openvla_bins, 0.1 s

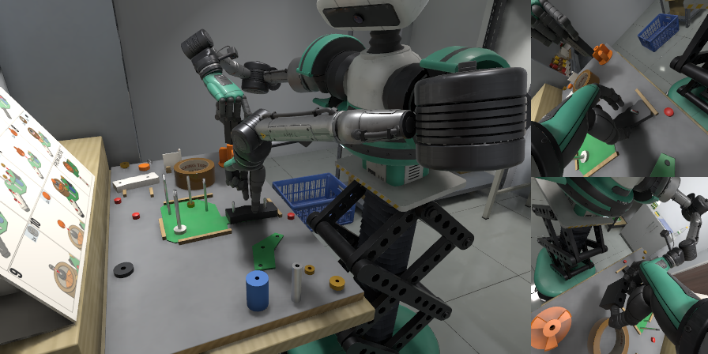R -83 -130 897, 1 90 43, 73 29 -62, 32, tips 15 14 111, 16 78 109, 6 44 65, -10 41 58, -22 41 53. L -29 51 768, 0 90 43, 23 42 -88, 43, tips 15 -18 124, 24 -76 125, 7 -76 126, -10 -40 66, -22 -39 60. Base. Camera 440, -1 -90 -43

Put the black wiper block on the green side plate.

117 132 116 128 136 132 45 128 128 128 128 128 128 128 128 128 128 128 128 128 128 127 128 128 128 128 128 128 114 128 128 128 128 128 128 128 128 128 128 128 128 128 128 128 128 128 128
